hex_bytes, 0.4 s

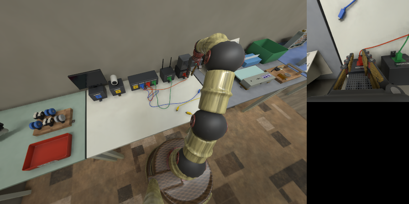R 332 645 718, 5 99 13, -97 7 -21, 30. Base. Camera 747, 0 84 54, 100 0 0

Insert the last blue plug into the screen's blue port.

B4F77C820BD39E8C6FC60800800800
